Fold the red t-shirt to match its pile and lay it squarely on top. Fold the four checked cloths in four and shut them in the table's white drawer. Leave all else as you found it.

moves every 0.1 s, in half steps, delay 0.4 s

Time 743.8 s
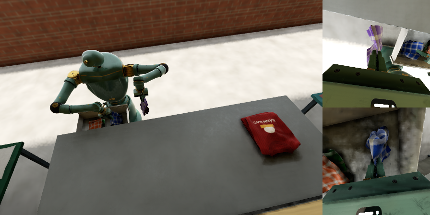C551 R370807459537593506592463514005e282736443 L451750465500600499401500486003e495710521

R474526497504500482500
R474526499504500482500
R476524497502500482500
R482518498502500482500
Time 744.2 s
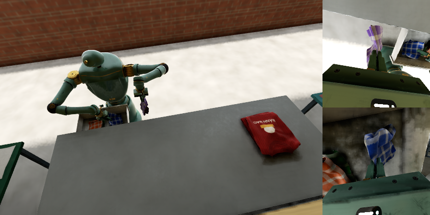C551 R365813459548588507587452514005e271742448 L451750465500600499401500486003e495710521

R488512499502500486500
R494506499
hold
hold
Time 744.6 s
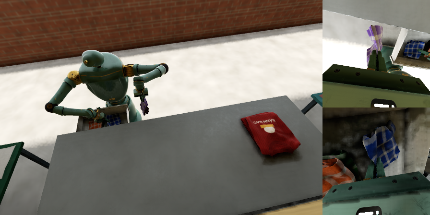C551 R360818458558581509580441513005e261746454 L451750465500600499401500486003e495710521

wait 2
R500496502500500498510
R500494502500500498522
R502492502500500500500
R506492501
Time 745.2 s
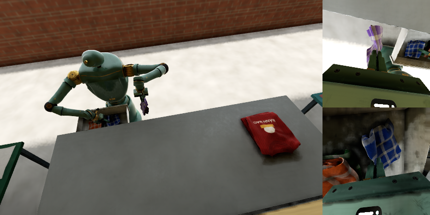C551 R359819458561579509578439513005e260747455 L451750465500600499401500486003e495710521

hold
hold
R500498502
hold
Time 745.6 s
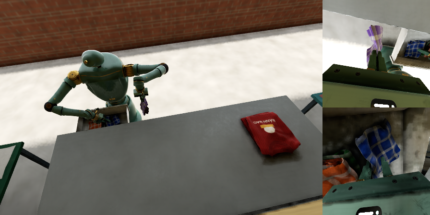C551 R360817458561579509578438513027e260747455 L451750465500600499401500486003e495710521

R498498502
R488492499500500504500
R476484497499500510500
R468474496496500518500
R466466496495500524500
R470456495495500530500
